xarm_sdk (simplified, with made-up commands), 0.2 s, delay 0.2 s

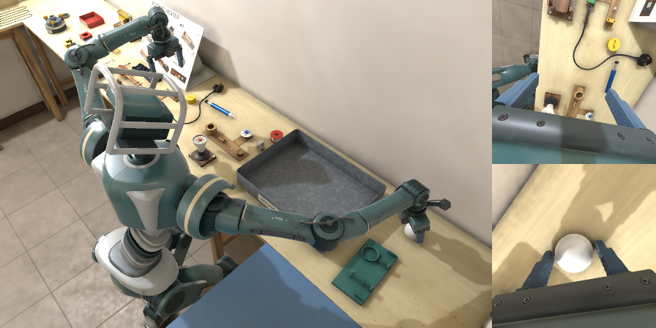R 486 -693 20, 18 -21 -96, -72 -70 2, 69. L 441 325 268, -1 1 -100, 98 -17 -1, 110. Base. Camera -382 -702 1109, 53 43 -74, 60 -80 -3
right.set_servo_cartesian([486.1, -692.8, 20.0, 179.0, -15.7, -45.5])
right.set_gripper_position(533)
left.set_servo_cartesian([441.3, 325.1, 267.5, -179.4, -0.4, 80.0])
left.set_gripper_position(847)
base.move(0.0, 0.0, 0.0)

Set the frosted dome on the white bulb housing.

right.set_servo_cartesian([485.9, -693.5, 19.6, 179.0, -15.8, -45.6])
right.set_gripper_position(487)
left.set_servo_cartesian([441.4, 325.2, 267.5, -179.4, -0.4, 80.0])
